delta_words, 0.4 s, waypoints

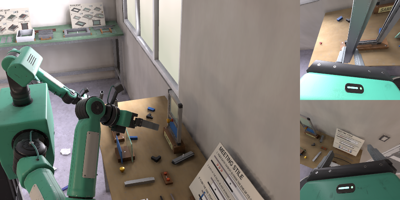R -26 618 906, 75 54 38, 61 -36 -70, 110. L -349 1097 1806, 74 59 31, 15 31 -94, 27. Base. Camera 1253, 0 50 87, 100 1 0

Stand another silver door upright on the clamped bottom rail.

R right 0 tipaway 0 L right 23 up 15 away 30 tipnear 14 ccw 5 tipright 16 close 10 B500500500
